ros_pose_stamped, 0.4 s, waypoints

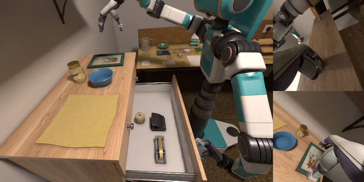R 624 -32 618, 0 0 -100, 100 0 0, 93, tips 15 -10 122, 21 103 119, 4 105 123, -13 105 119, -28 101 98. L 179 350 65, 100 -1 -5, -1 91 -42, 16, tips 16 -33 121, 23 -64 123, 3 -63 122, -12 -58 120, -28 -60 108. Camera 420 696 796, 10 -75 -65, -99 -6 -8
right_pose: {position: {x: 0.6240, y: -0.0325, z: 0.6176}, orientation: {x: -0.706, y: -0.708, z: 0.000, w: 0.001}}
right_gripper: {position: 0.0931}
right_thumb: {thumb_x: 0.0148, thumb_y: -0.0097, thumb_z: 0.1220}
right_index: {index_x: 0.0213, index_y: 0.1034, index_z: 0.1191}
right_middle: {middle_x: 0.0039, middle_y: 0.1050, middle_z: 0.1229}
right_ring: {ring_x: -0.0126, ring_y: 0.1053, ring_z: 0.1195}
right_little: {little_x: -0.0284, little_y: 0.1015, little_z: 0.0984}
left_pose: {position: {x: 0.1789, y: 0.3504, z: 0.0648}, orientation: {x: -0.153, y: 0.707, z: -0.150, w: 0.674}}
left_gripper: {position: 0.0160}
left_thumb: {thumb_x: 0.0159, thumb_y: -0.0326, thumb_z: 0.1212}
left_index: {index_x: 0.0232, index_y: -0.0639, index_z: 0.1230}
left_middle: {middle_x: 0.0030, middle_y: -0.0633, middle_z: 0.1225}
left_ring: {ring_x: -0.0123, ring_y: -0.0584, ring_z: 0.1198}
left_little: {little_x: -0.0277, little_y: -0.0604, little_z: 0.1077}

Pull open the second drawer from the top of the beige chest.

right_pose: {position: {x: 0.5866, y: -0.0199, z: 0.5909}, orientation: {x: -0.660, y: -0.751, z: 0.001, w: -0.022}}
right_gripper: {position: 0.0919}
right_thumb: {thumb_x: 0.0149, thumb_y: -0.0026, thumb_z: 0.1231}
right_index: {index_x: 0.0213, index_y: 0.1003, index_z: 0.1206}
right_middle: {middle_x: 0.0039, middle_y: 0.1018, middle_z: 0.1230}
right_ring: {ring_x: -0.0126, ring_y: 0.1034, ring_z: 0.1195}
right_little: {little_x: -0.0284, little_y: 0.1005, little_z: 0.0994}
left_pose: {position: {x: 0.1739, y: 0.3518, z: 0.0663}, orientation: {x: -0.154, y: 0.708, z: -0.150, w: 0.672}}
left_gripper: {position: 0.0012}
left_thumb: {thumb_x: 0.0213, thumb_y: -0.0704, thumb_z: 0.0988}
left_index: {index_x: 0.0202, index_y: -0.0383, index_z: 0.1135}
left_middle: {middle_x: 0.0042, middle_y: -0.0507, middle_z: 0.1173}
